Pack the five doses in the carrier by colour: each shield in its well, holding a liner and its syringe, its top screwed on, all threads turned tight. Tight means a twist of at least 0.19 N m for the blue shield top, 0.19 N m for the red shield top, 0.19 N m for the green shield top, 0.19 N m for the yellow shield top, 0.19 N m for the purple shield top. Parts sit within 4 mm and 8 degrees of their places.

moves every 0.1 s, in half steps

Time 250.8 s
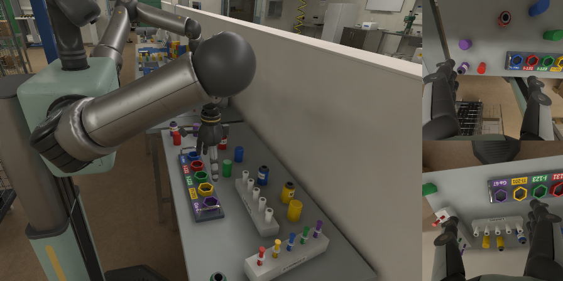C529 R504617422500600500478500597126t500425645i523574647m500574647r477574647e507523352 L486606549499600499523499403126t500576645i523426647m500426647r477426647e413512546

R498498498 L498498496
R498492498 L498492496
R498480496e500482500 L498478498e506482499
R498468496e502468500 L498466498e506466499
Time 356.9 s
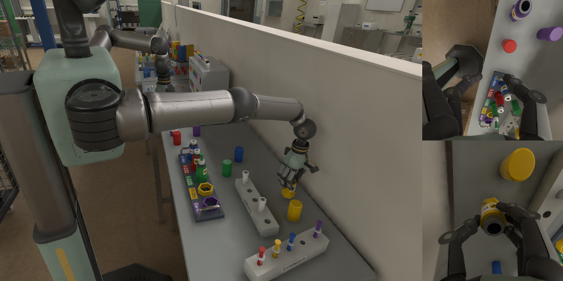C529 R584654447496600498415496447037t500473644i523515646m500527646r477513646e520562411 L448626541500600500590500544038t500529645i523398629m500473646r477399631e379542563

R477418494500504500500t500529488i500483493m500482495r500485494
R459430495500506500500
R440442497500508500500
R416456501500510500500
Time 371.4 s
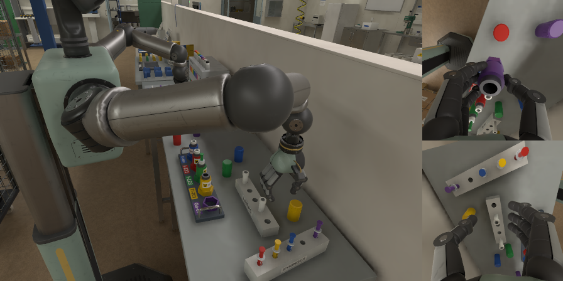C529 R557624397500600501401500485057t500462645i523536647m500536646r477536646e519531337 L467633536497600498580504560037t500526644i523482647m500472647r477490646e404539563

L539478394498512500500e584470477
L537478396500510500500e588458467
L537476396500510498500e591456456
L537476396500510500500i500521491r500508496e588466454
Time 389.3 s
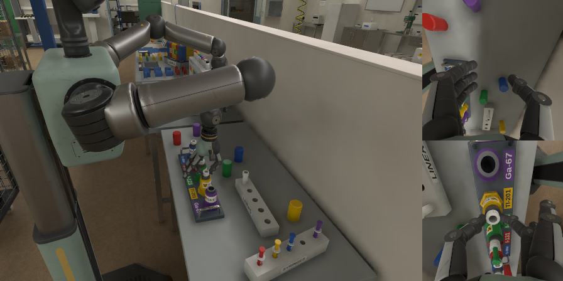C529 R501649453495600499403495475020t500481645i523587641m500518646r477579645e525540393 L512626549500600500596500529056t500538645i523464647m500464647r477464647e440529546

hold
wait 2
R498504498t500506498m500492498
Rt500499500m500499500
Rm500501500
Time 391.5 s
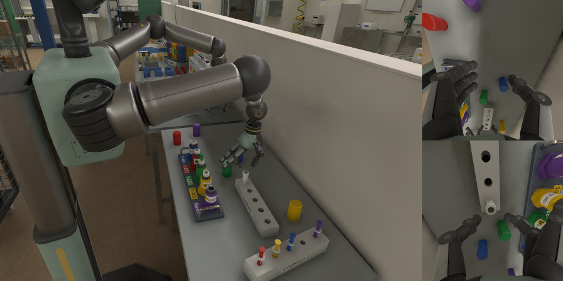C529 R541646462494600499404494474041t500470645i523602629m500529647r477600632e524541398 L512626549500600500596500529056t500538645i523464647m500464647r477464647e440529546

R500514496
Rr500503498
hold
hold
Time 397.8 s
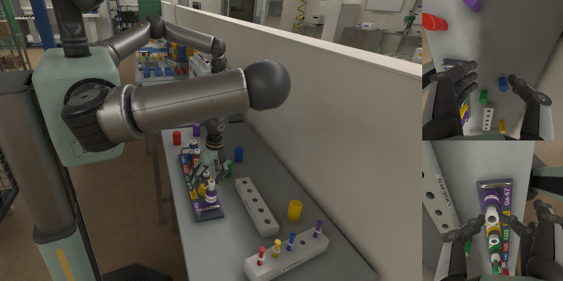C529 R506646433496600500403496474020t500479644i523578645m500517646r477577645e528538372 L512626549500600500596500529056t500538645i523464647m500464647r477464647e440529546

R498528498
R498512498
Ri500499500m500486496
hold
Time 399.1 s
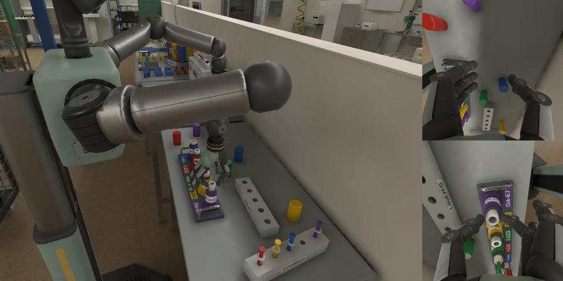C529 R507644430496600501402496480026t500476645i523577645m500520646r477577645e528537369 L512626549500600500596500529056t500538645i523464647m500464647r477464647e440529546

R529460439500528500500t500499500
R539474420500538500500i500510495m500502500r500511494
R545484412502544502500i500514493m500502501r500517491e477502394
R547486410502546502500t500499500i500517490m500502501
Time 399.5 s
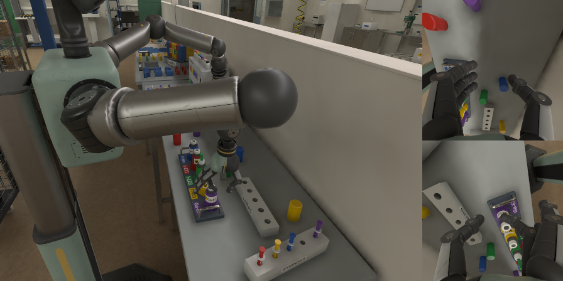C529 R516639413496600503400495508029t500475645i523588640m500522646r477590639e524535348 L512626549500600500596500529056t500538645i523464647m500464647r477464647e440529546

R546486408500548502500i500513491r500512492
R544486408500546502500i500511492m500501500r500510492
R547484410500546502500i500508494
R545484412500546502500m500501500r500505496e453516422
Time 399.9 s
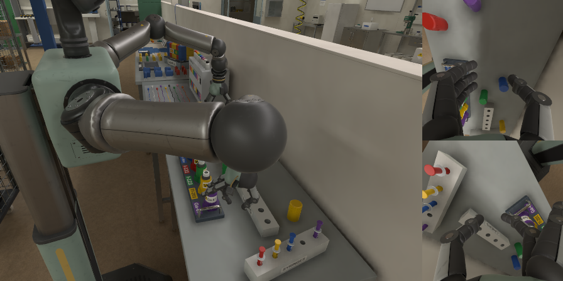C529 R525636396495600506408493538031t500475645i523601631m500523646r477600631e514539325 L512626549500600500596500529056t500538645i523464647m500464647r477464647e440529546

R545486412498546504500e454514430
R547486410498546504500
R545486412498546504500
R541488418500544502500
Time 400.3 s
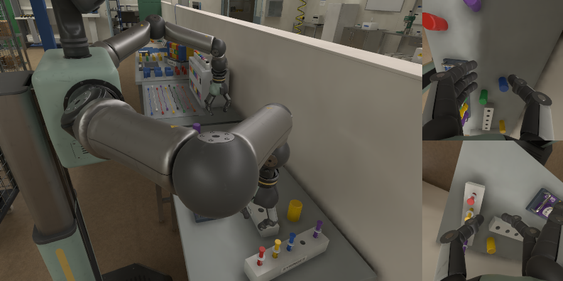C529 R536633375494599508430490570031t500474645i523603629m500524646r477603629e504544310 L512626549500600500596500529056t500538645i523464647m500464647r477464647e440529546

R533504433500536502500
R524522450498526502500
R514536471498514500500
R505538490498506500500
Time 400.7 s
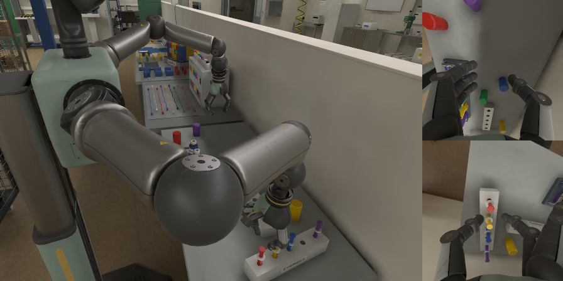C529 R541639365494599509443489581031t500474645i523603629m500524646r477603629e499549305 L512626549500600500596500529056t500538645i523464647m500464647r477464647e440529546

R500528498
R498514500
R496502500500500498500
R496498500
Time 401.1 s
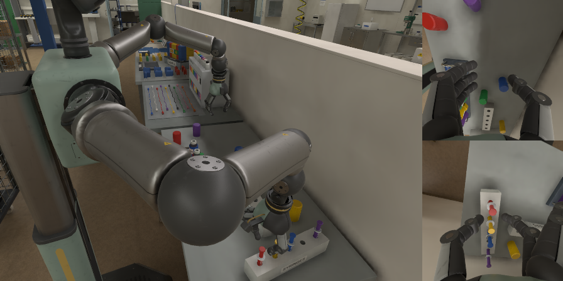C529 R541642365494599509443489582031t500474645i523603629m500524646r477603629e500550305 L512626549500600500596500529056t500538645i523464647m500464647r477464647e440529546

hold
hold
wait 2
R496498502
hold
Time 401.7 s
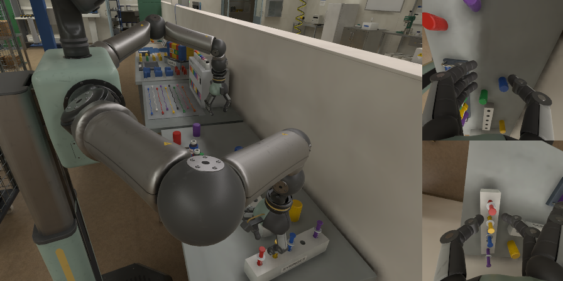C529 R541642365494599509443489581031t500474645i523603629m500524646r477603629e500550305 L512626549500600500596500529056t500538645i523464647m500464647r477464647e440529546

hold
hold
R496512502m500499500
R496526504t500503499i500499501m500494498r500499501
R496536504t500501500i500500499m500499500r500500499
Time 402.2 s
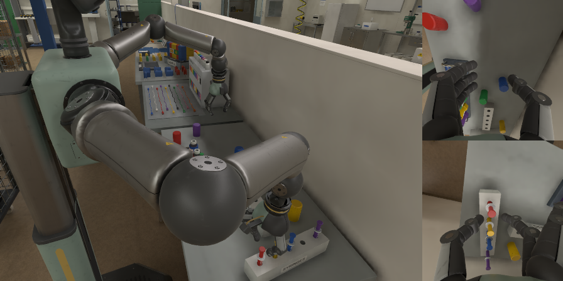C529 R541645365494599509443489581030t500475645i523602629m500522646r477602630e500551306 L512626549500600500596500529056t500538645i523464647m500464647r477464647e440529546

R496538502t500504500m500497500
R496528500i500501499m500497501r500501499
R496512500t500504501
Rt500501500m500498500
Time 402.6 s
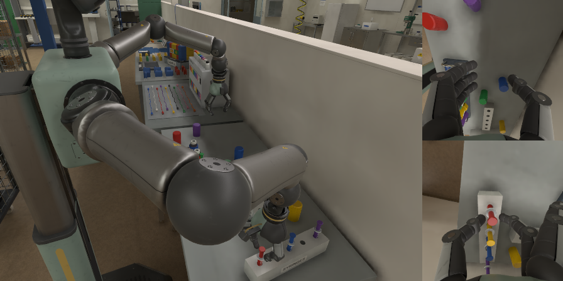C529 R540651366494599509443489581023t500478645i523600632m500519646r477600632e502552307 L512626549500600500596500529056t500538645i523464647m500464647r477464647e440529546

R498500500t500506498i500501499m500492497r500501499
Rt500501500i500502498m500499500r500502498
Rt500504499i500501499m500495499r500501499
Rt500499501i500503497m500502502r500503497
Rt500503501m500498501
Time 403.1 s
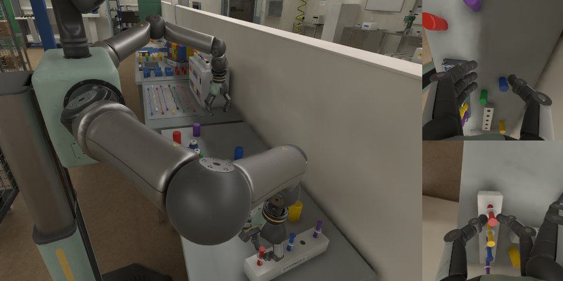C529 R541651366494599509443489581016t500481644i523599632m500515646r477599632e502552307 L512626549500600500596500529056t500538645i523464647m500464647r477464647e440529546

R498498500t500503501m500497501
Rt500504500m500495500
Rt500505500m500495500
Rt500505500m500495500
Rt500503499i500503497m500494498r500503497
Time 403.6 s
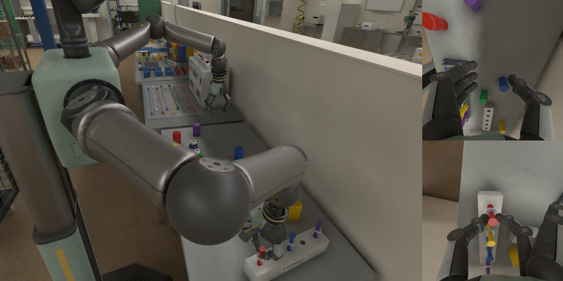C529 R541651366494599509443489581009t500485645i523599632m500512647r477599632e502552307 L512626549500600500596500529056t500538645i523464647m500464647r477464647e440529546

R498498500t500506497i500500499m500488494r500500499
R498496500t500510495i500497503m500483491r500497503
R498484500i500495504m500485492r500495504
R498468500t500511496i500495504m500484493r500495504
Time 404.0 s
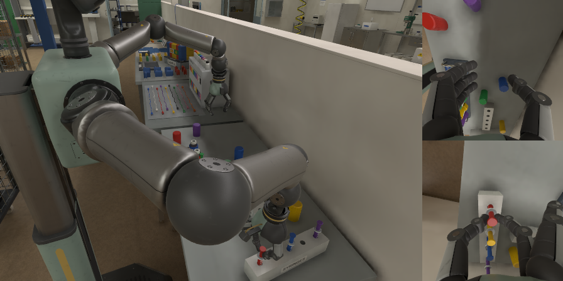C529 R541650366494599509443489581006t500486645i523595636m500510646r477595636e501552307 L512626549500600500596500529056t500538645i523464647m500464647r477464647e440529546

R496450500t500511496i500495504r500495504
R496436500i500496503r500496503
R496428504500498500500
R493430513500496500500
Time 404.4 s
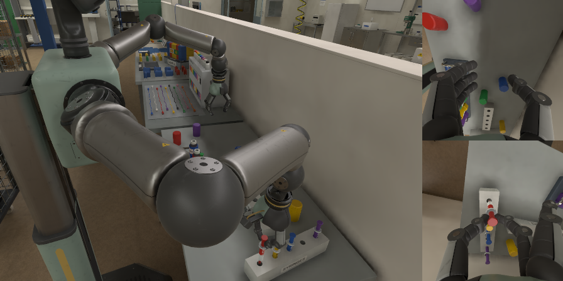C529 R541638366494599509442489581006t500486645i523590639m500510646r477590639e499550305 L512626549500600500596500529056t500538645i523464647m500464647r477464647e440529546

R485436531500492500500
R476446552498486500500
R468462575498480500500
R462474592500476498500e545454558
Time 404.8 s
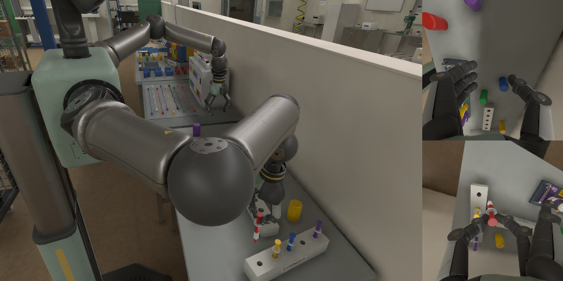C529 R537627376494599508435490575006t500486645i523590639m500510646r477590639e503545310 L512626549500600500596500529056t500538645i523464647m500464647r477464647e440529546

R456480600500474498500e548446570
R458482598500474500500e546450572
R456482598500472500500
R458482596500472500500
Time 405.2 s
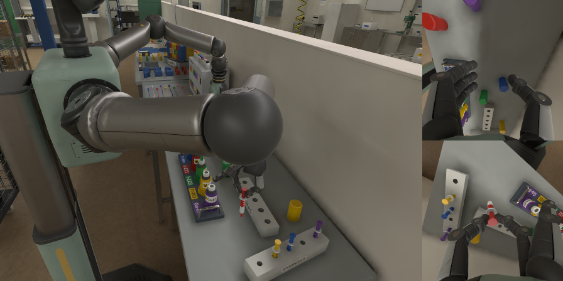C529 R528623398494600506421491561006t500486645i523590639m500510646r477590639e513534325 L512626549500600500596500529056t500538645i523464647m500464647r477464647e440529546

R458482598500474500500
R458484598502474500500
R458484596502474500500e526470598
R458482596500474500500e521470603
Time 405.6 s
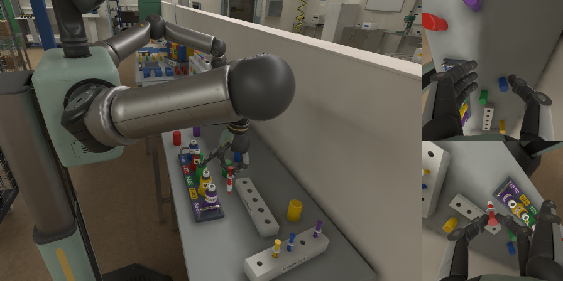C529 R520620417493600504411492546006t500486645i523590639m500510646r477590639e521527346 L512626549500600500596500529056t500538645i523464647m500464647r477464647e440529546

R458480596500474500500e515474605
R458482598500472502500e511482605
R460482596502472502500e503484604
R458484596502474500500e495484605
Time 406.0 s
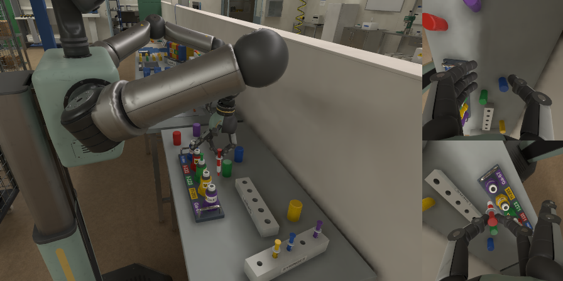C529 R511616441492600502403491524006t500486645i523590639m500510646r477590639e523522368 L512626549500600500596500529056t500538645i523464647m500464647r477464647e440529546

R458484596502474500500e489484603
R458482596500474500500
R460482594500474500500
R460482594502474502500
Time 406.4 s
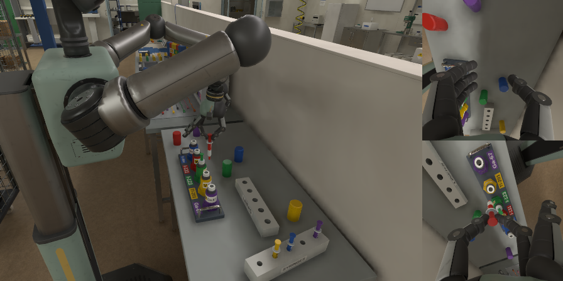C529 R502612462492600500400492505006t500486645i523590639m500510646r477590639e519519391 L512626549500600500596500529056t500538645i523464647m500464647r477464647e440529546

R460482594502474502500
R460484594502474502500e450490599
R461486590502474500500
R465490581502476500500
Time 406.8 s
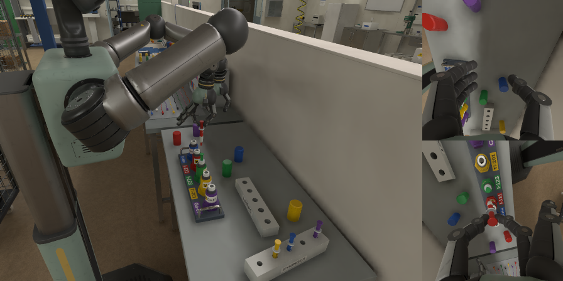C529 R494609483490600499402490485006t500486645i523590639m500510646r477590639e509517411 L512626549500600500596500529056t500538645i523464647m500464647r477464647e440529546

R471510565500482500500
R480530544500488500500
R490540521502492502500
R496542504
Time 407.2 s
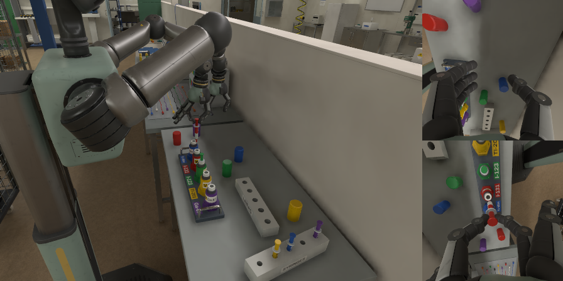C529 R489614494490599497404490475006t500486645i523590639m500510646r477590639e502521423 L512626549500600500596500529056t500538645i523464647m500464647r477464647e440529546

R500530496
R498514496
hold
hold
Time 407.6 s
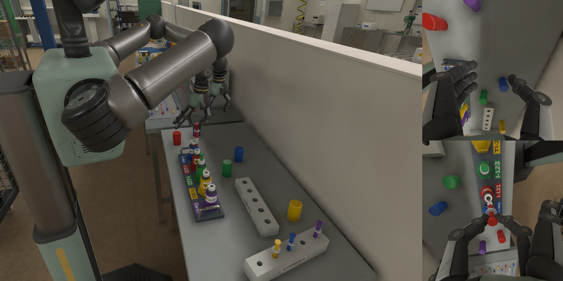C529 R490619494490599498404490475006t500486645i523590639m500510646r477590639e503523424 L512626549500600500596500529056t500538645i523464647m500464647r477464647e440529546

hold
hold
hold
hold
R499498494
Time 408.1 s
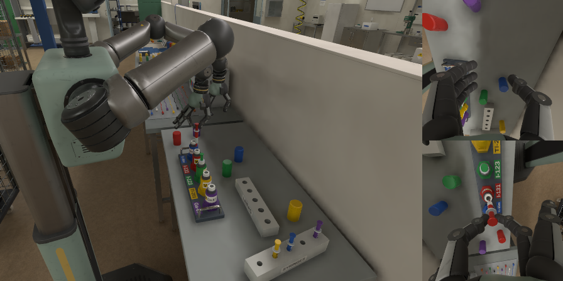C529 R490619494490599498404490475006t500486645i523590639m500510646r477590639e503523424 L512626549500600500596500529056t500538645i523464647m500464647r477464647e440529546

R501498492
hold
hold
hold
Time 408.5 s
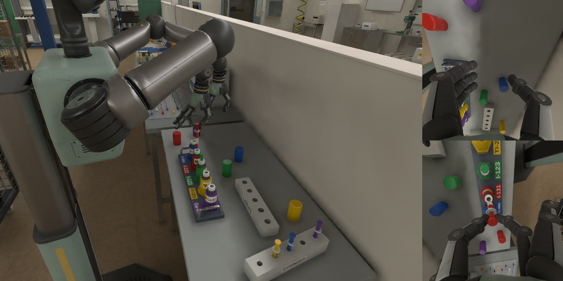C529 R490618494490599498404490475006t500486645i523590639m500510646r477590639e504523423 L512626549500600500596500529056t500538645i523464647m500464647r477464647e440529546

R500510496500500498500
R500520498500500496500
R500526498
R500528498
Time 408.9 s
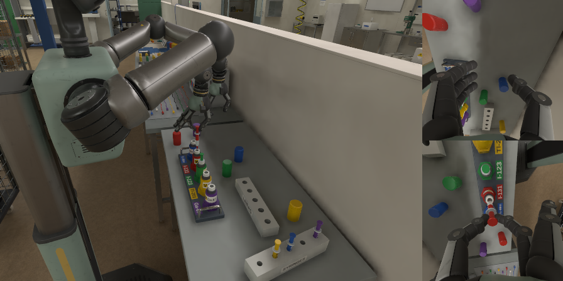C529 R490622494491600497404491475006t500486645i523590639m500510646r477590639e504525425 L512626549500600500596500529056t500538645i523464647m500464647r477464647e440529546

R500532496
R498534496
R498540496
R498546496
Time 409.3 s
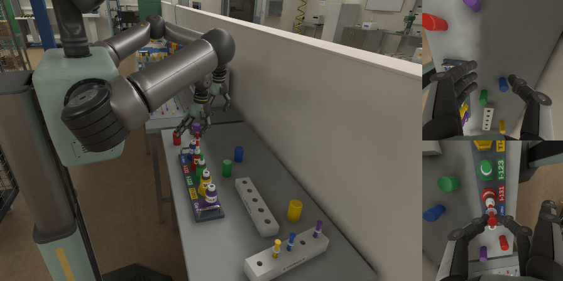C529 R490629494492600497404491475006t500486645i523590639m500510646r477590639e505530426 L512626549500600500596500529056t500538645i523464647m500464647r477464647e440529546

R498554496
R498552498
R500540498
R500528496
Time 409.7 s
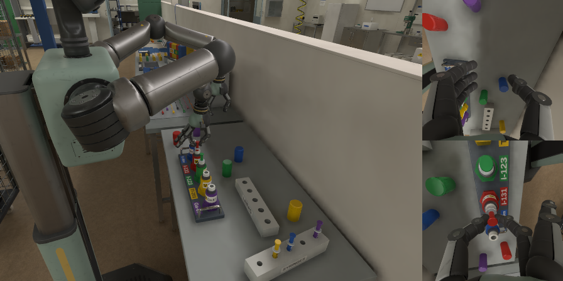C529 R490641494492600497404491475006t500486645i523590639m500510646r477590639e506537428 L512626549500600500596500529056t500538645i523464647m500464647r477464647e440529546

hold
R498502496
hold
hold
